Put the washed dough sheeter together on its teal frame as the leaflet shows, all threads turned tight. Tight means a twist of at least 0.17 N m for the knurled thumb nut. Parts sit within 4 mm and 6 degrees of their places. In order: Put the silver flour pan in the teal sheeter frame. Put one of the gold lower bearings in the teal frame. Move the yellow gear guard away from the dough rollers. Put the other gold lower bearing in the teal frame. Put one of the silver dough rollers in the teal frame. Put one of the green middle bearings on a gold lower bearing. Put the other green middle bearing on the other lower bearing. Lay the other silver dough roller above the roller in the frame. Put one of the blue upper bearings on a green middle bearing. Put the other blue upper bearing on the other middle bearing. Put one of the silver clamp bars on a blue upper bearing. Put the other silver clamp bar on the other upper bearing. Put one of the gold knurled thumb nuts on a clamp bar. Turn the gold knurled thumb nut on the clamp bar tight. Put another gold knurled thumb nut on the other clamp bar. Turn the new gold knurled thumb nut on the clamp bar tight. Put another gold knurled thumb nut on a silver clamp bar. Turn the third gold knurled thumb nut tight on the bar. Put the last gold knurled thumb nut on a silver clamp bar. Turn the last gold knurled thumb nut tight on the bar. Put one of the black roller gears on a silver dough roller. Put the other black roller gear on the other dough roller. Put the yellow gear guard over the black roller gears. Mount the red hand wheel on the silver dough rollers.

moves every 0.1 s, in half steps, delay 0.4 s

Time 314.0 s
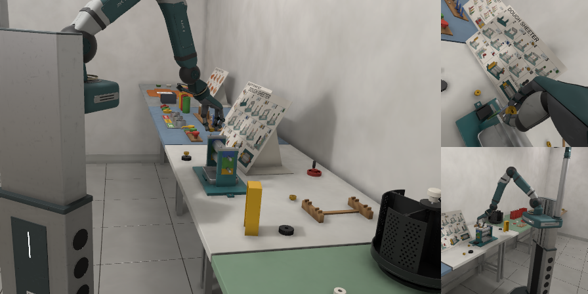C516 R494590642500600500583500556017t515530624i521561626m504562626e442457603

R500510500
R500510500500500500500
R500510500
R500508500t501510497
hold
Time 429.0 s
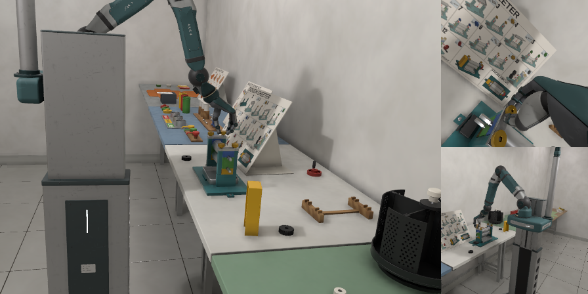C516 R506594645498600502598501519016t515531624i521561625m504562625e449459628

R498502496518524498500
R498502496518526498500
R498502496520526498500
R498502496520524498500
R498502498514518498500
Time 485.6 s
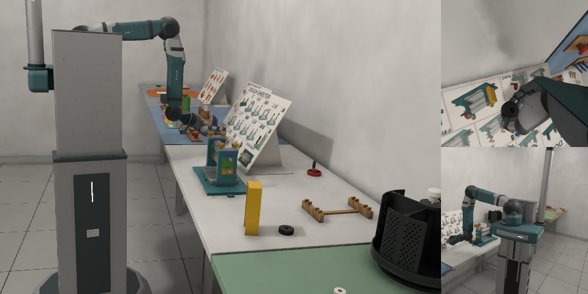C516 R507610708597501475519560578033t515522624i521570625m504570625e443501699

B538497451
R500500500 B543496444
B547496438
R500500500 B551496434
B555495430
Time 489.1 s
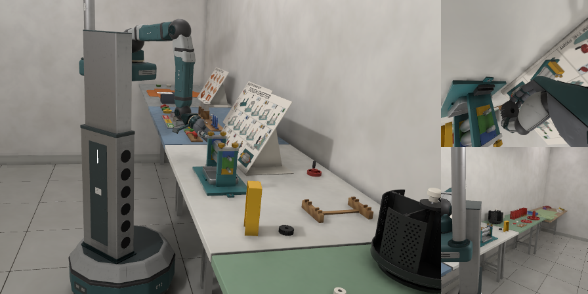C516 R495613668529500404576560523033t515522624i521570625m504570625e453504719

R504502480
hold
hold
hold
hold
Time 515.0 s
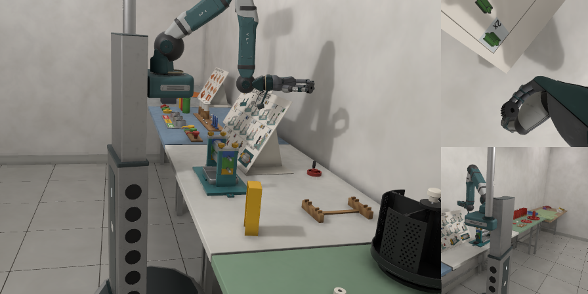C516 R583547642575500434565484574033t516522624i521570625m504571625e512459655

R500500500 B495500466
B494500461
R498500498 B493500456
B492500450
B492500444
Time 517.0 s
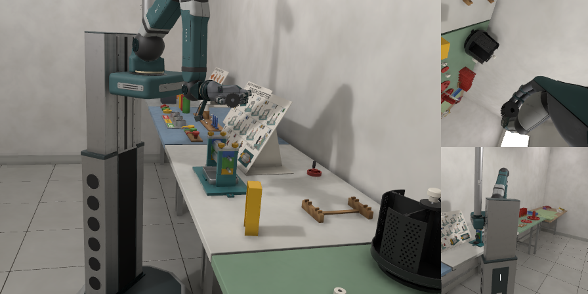C516 R500547533496500400599484496033t516522624i521570625m504571625e466459596

Rt501521495i499486496 B488501421
B488501423
B489501426
B490501430
B490501433
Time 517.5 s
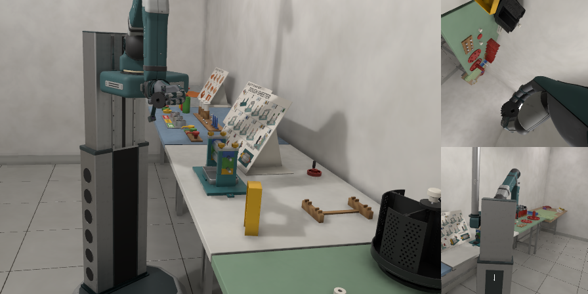C516 R452547517465500406593484466033t516522624i521570625m504571625e439460588

R502500500 B490501437
B491501441
B492501446
B492501451
B493501456
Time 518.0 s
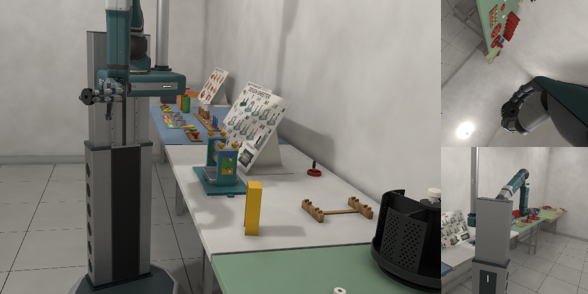C516 R410547516442500419580484443033t515522624i521570625m504571625e416460588

B494501461
B495501467
B496501474
R502500500 B497501480
B498501485
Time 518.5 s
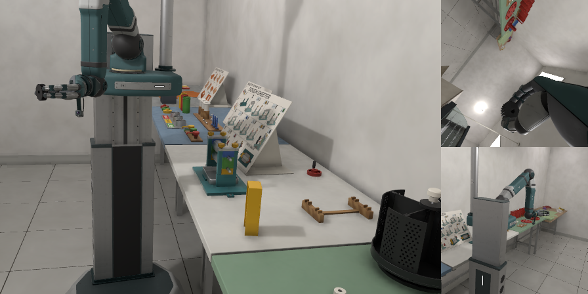C516 R381547522428500430569484429033t515522624i521570625m504571625e400460591

R502500500 B499501491
B498501497
B492501500
B481501501
B469501503
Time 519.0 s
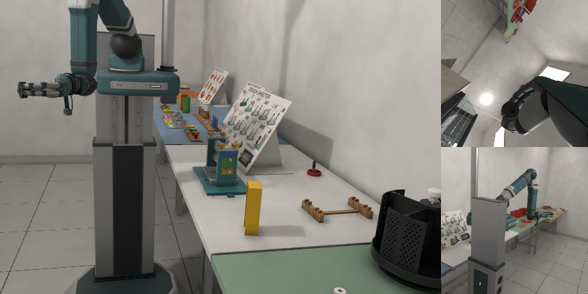C516 R371547526424500435564484425033t515522624i521570625m504571625e395460593

B458500506
B449500506
B443500505
B439500505
B436499504
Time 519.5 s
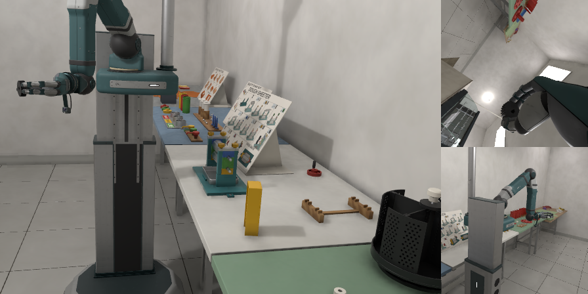C516 R366547538423500436563484424033t515522624i521570625m504571625e391460606

B435499504
B437499503
B442499502
B448499501
B455499500
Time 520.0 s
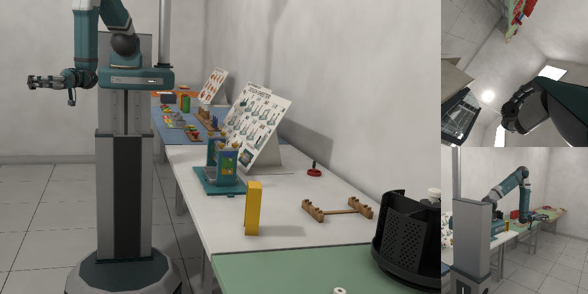C516 R359547571423500436563484424033t515522624i521570625m504571625e384460639

B465499500
B476499499
B488499498
R501502494 B496499501
B498499510
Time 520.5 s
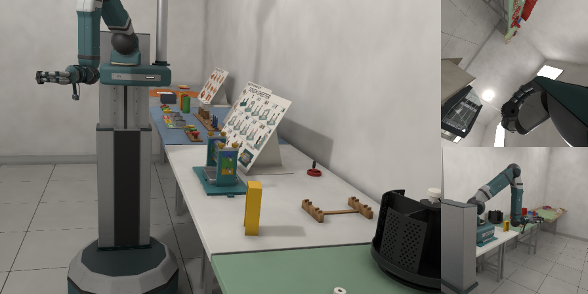C516 R354547598423500436563484424033t515522624i521570625m504571625e378460665

B495499522
R502498504500500500500 B492499534
B489499544
B486499554
B484498562
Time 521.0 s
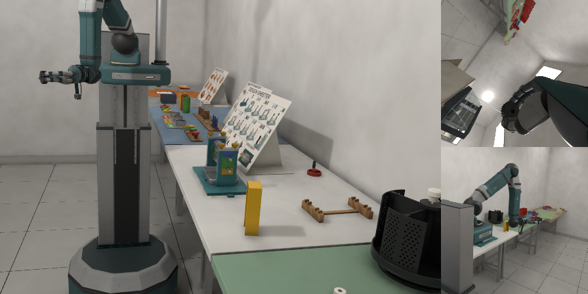C516 R358547599426500433566484427033t515522624i521570625m504571625e380460669

R500498500 B483498568
R502498500 B482498571
R502500500 B481498574
B481498575
B481498575
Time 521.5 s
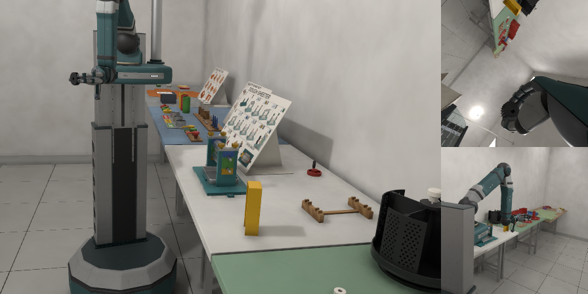C516 R387547604442500419580484443033t515522624i521570625m504571625e393459676

Rt503521494 B482498572
B483498568
B485498562
B486498555
B488498546
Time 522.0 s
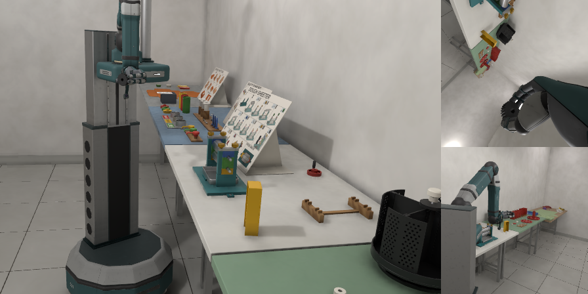C516 R423547619468500405593484468033t515522624i521570625m504571625e409459690

R500500500 B491499536
R498500498 B494499525
B497499515
R500500498
hold
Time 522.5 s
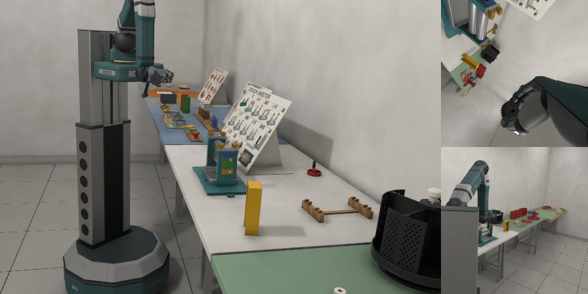C516 R444547636487500401598484487033t516523624i521570625m504571625e416459702

hold
hold
hold
hold
hold
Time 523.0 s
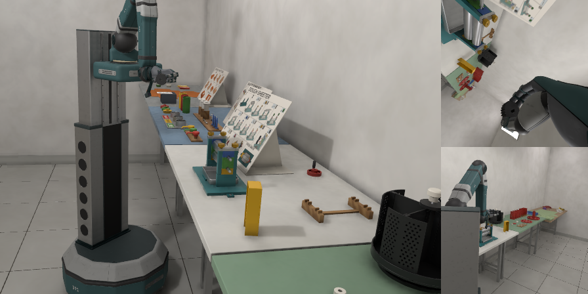C516 R446547637489500401598484489033t516523624i521570625m504571625e417459703

hold
R515514506500496500500
R535530510500492500500
R553546514500488500500
R564558522502486500500
R567562526502484498500t501520495
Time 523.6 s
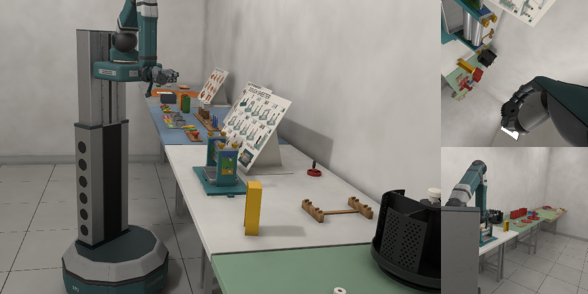C516 R447547638489500401598484490033t516523624i521570625m504571625e418460703

R571564531502484498500
R573566533500484500500
R574566537500484500500
R572566539502484500500
R569566543502484500500
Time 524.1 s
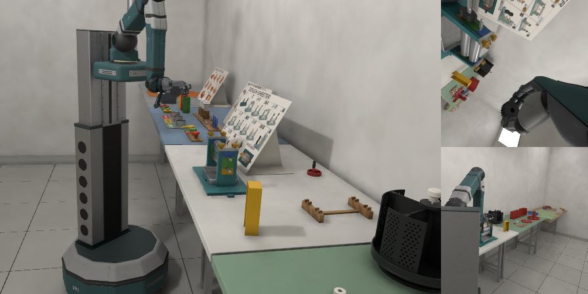C516 R463561643501501400599483501033t516523624i521570625m504571625e431475699

R569564545502484498500
R567566544502484498500
R559572541502486500500
R550580538502488500500
R533584526502492500500
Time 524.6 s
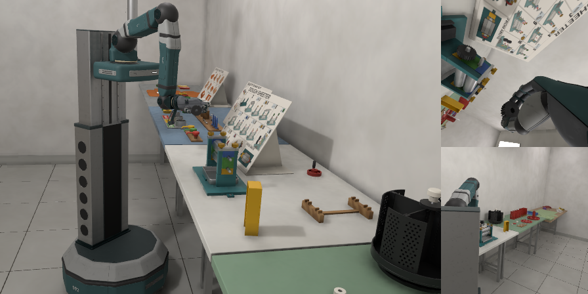C516 R482580652516501401597483516033t516522624i521570625m504571625e445493701

R517580510
R509556493
R508530481502502500500
R506510485
hold
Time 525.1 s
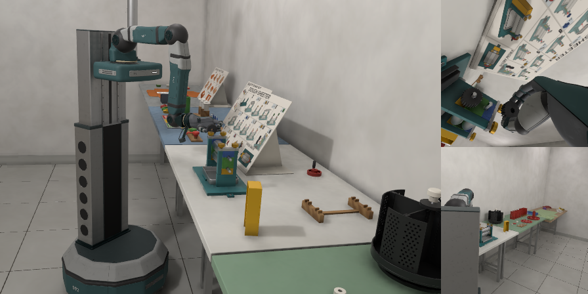C516 R495601661526502404595482525033t516522624i521570625m504571625e452514704

hold
hold
R500500500
R500500496496500498500
R501500490495502495500
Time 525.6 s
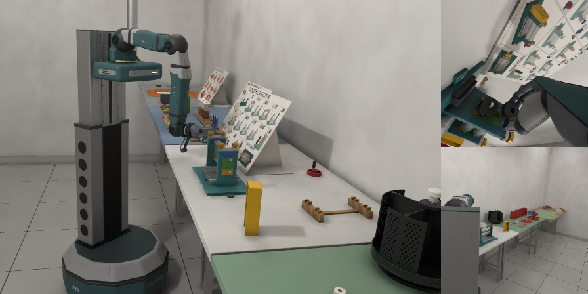C516 R497607658525503403595482524033t516522624i521570625m504571625e452518704

R503500488
R503500488
R503500490
R501500490
R501500488500502500500
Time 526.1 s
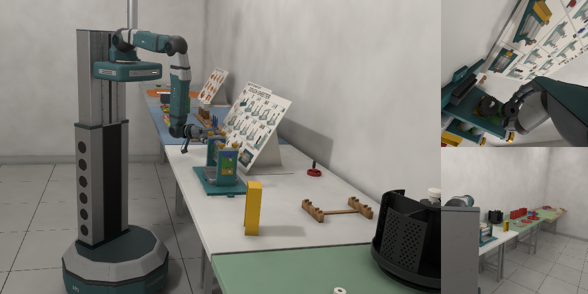C516 R497607656525500403595481524033t516522624i521570625m504571625e452520703

R503500488
R503500490
R503500490
R503500490
R503500490500502500500
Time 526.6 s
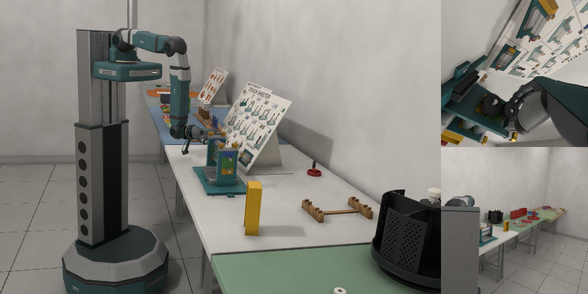C516 R498607653524500403595481523033t516522624i521570625m504571625e451520703

hold
R500498498
hold
hold
R500500500
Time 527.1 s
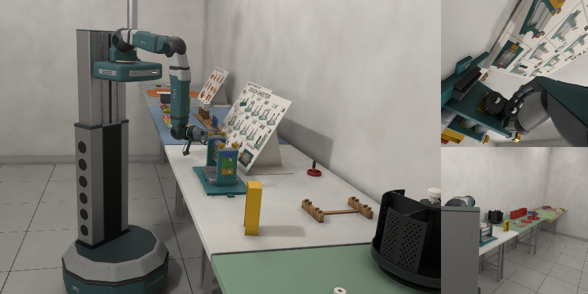C516 R499607651523500403596480522033t516522624i521570625m504571625e450520702

Rt500517496i499489498m500495499
R500500498t500506499i500496499m500498499
Rt500499500i500501500m500501500
Rt500497500i500503500m500503500
R500500502t500496500i500505500m500505500
Rt500491500i500510500m500509500
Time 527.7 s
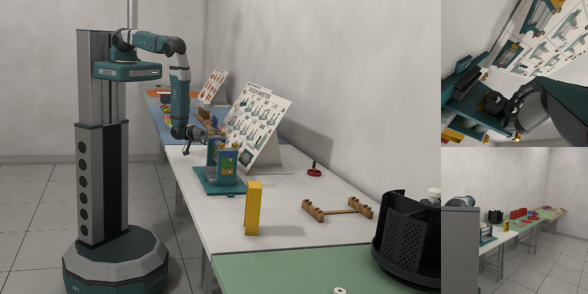C516 R498607651523500403596480522034t516522624i521571625m504571625e450520702

R500500504500500500500t500493500i500507500m500507500
R495500522500498500500m500504500
R489496541500496500500t500499500
R489470541500496500500
R492438529500496500500t500496500i500504500m500504500
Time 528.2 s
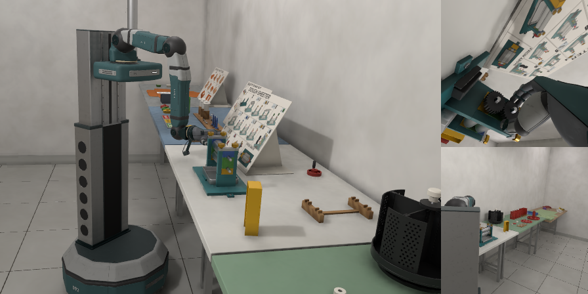C516 R498607651523500403596480522049t515515624i521579626m504579625e450520702

R496412514t500492500i500509500m500508500
R500402502502500498500
R503406488510500497500
R509418477519502494500m500502500
R512446469527502491500
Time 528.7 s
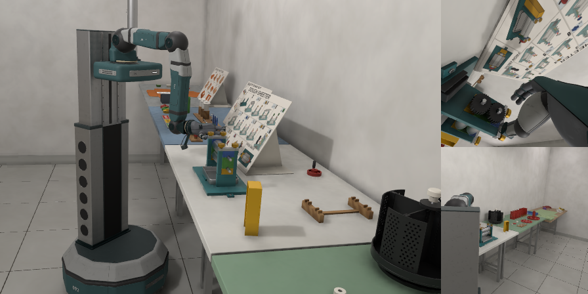C516 R497598659526501403595481525057t515511624i521583626m504583625e452508705

R514478465531502490500
R515496463533504490500
R515502463536504488500
R514502467534506488500
R512500469533506490500
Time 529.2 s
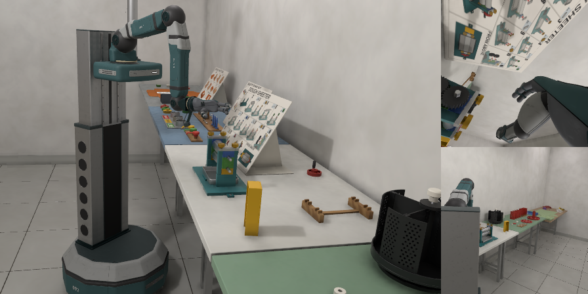C516 R499578655526515405594472521070t515505624i521589625m504589625e446486706

R512500469533506490500
R510498469534508488500
R510498469534508488500
R508498471534510488500
R508496471532510488500
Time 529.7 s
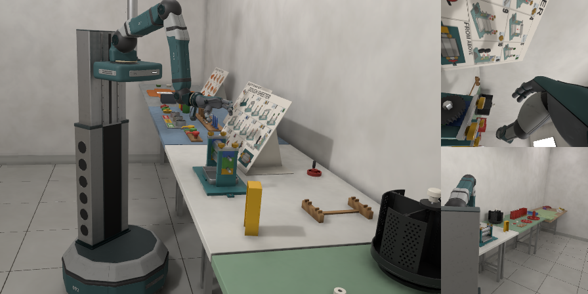C516 R502580645524543413591458505070t515504624i521589625m504589625e443481705

R508496471532510488500
R508496471532512488500
R506496470532512488500
R504494470532512488500
R503492472530514487500
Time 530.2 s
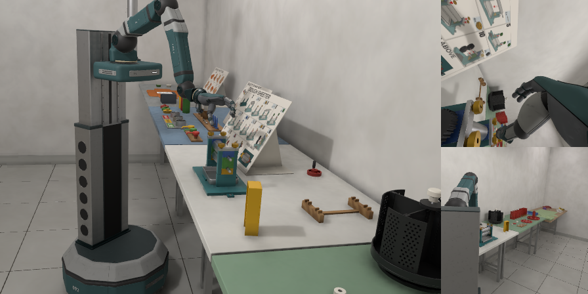C516 R505580637524565428584449482070t515504624i521589625m504589625e439478704

R503492472530514487500
R504494470530516487500
R502492470530516487500
R499492472529516489500
R499490472527518489500
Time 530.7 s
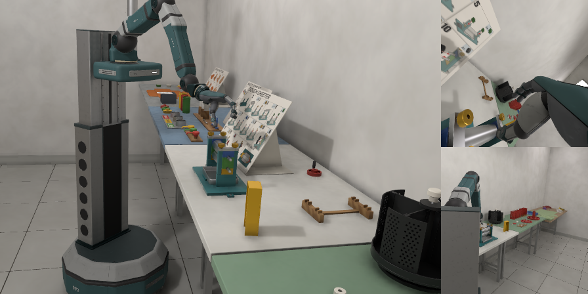C516 R506580630525581447574449457070t515504624i521589625m504589625e437476703

R500488470528518487500
R500488470528518487500
R498490469528520487500
R498490469526520489500
R496488469526520489500
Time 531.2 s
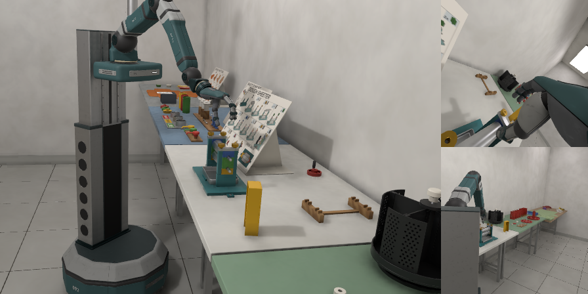C516 R507578623528590467560457433070t515504624i521589625m504589625e434476701

R496486469526522489500
R496486469526522489500
R496486469526522489500
R494486467524524489500
R492490467524524489500
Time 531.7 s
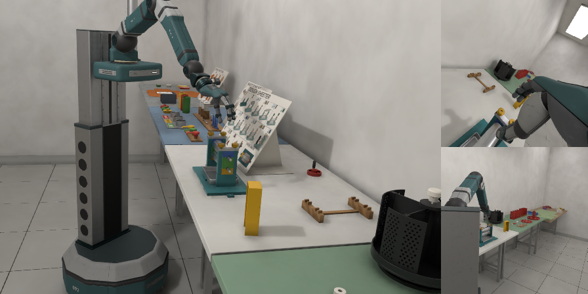C516 R507575615534593485541471413070t515504624i521589625m504589625e432477698

R492498469524524489500
R493524473519522490500
R493552477515516494500
R496558485508510497500
R499548494504504498500
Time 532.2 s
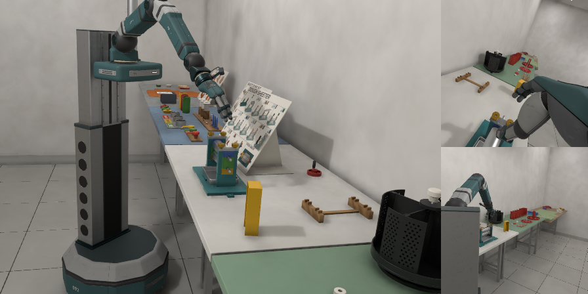C516 R506572608542591499518490402070t515504624i521589625m504589625e431481695

R498528498
hold
hold
hold
hold
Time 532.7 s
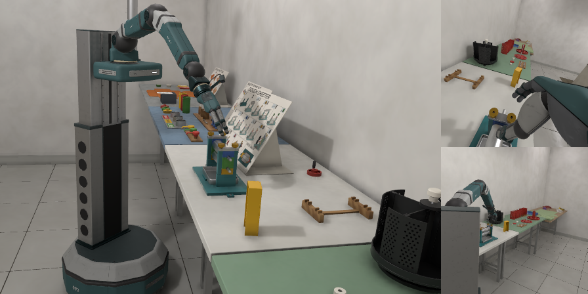C516 R505583604546589504507500400070t515504624i521589625m504589625e433491691

hold
B499500496
B496500487
B493500476
R496498500 B491500464
R496500500500502498500 B489501454
B487501446
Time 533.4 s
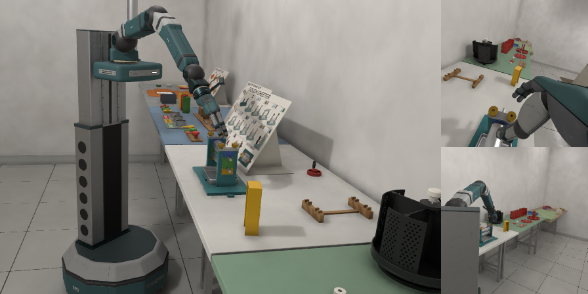C516 R504584603546589503506500400070t515504624i521589625m504589625e431491691

R500500500500500500500 B485501438
R498498500 B482501430
B481502423
R498498500 B480502416
R498500500 B478502414
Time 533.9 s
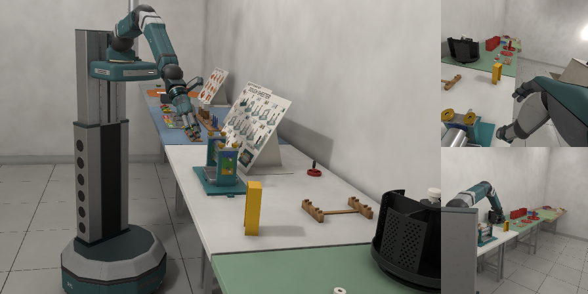C516 R475584589546589496492500400070t515504624i521589625m504589625e414491686

B477502413
B478503410
B478503410
B478503415
B479503419
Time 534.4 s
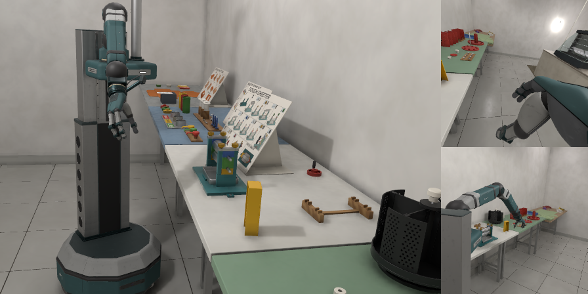C516 R416584575543589484465500406070t515504624i521589625m504589625e382491685

B480503423
B481502429
B483502437
R502500500 B485502445
B487502454
